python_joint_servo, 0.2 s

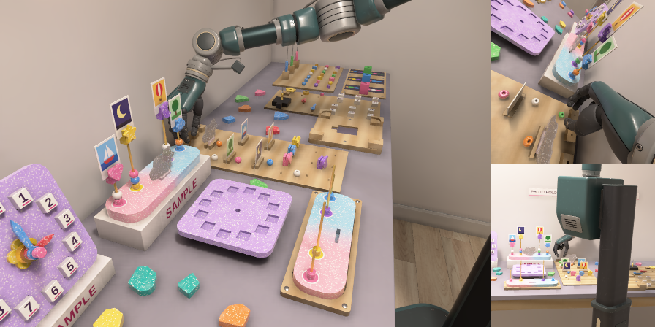R joints 48 46 -45 47 95 -58 -68, 630 -387 882, 4 -3 -100, 69 72 0, 23, tips 15 28 124, 24 66 126, 6 66 125, -10 40 66, -21 39 60. Torso joints 802. Base. Camera 669 381 1255, -20 -83 -52, -97 23 1
arm.servo_j([0.832, 0.809, -0.778, 0.822, 1.657, -1.017, -1.185])
arm.gripper.move(0.023)
arm.move_thumb(0.015, 0.028, 0.124)
arm.move_index(0.024, 0.066, 0.126)
arm.move_middle(0.006, 0.066, 0.125)
arm.move_ring(-0.010, 0.040, 0.066)
arm.move_little(-0.021, 0.039, 0.060)
torso.move(0.802)
base.move(0.000, 0.000, 0.000)

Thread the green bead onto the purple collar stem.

arm.servo_j([0.828, 0.811, -0.777, 0.830, 1.656, -1.010, -1.186])
arm.move_thumb(0.015, 0.028, 0.125)
arm.move_ring(-0.010, 0.040, 0.065)
